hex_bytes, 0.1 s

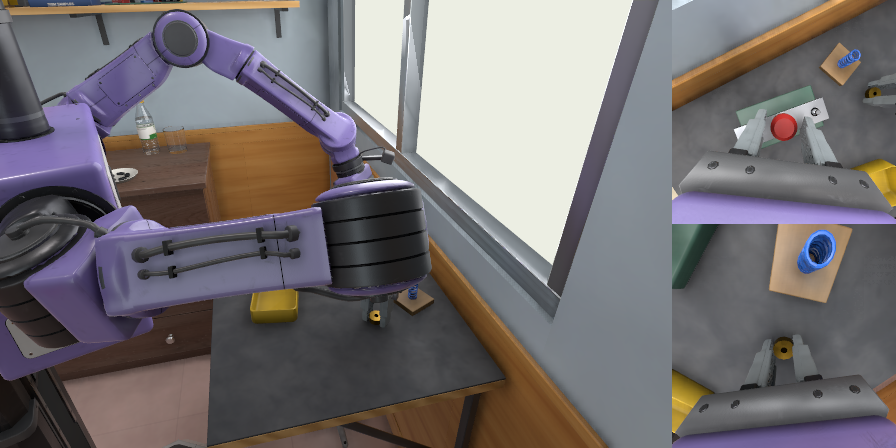R 68 541 590, 0 100 0, 86 0 -51, 26. L 69 452 800, 34 93 -15, -41 0 -91, 48. Base. Camera 558, -1 50 87, 100 2 0

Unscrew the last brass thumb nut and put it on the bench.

8008008008008008009778038038038008008007C4800800800
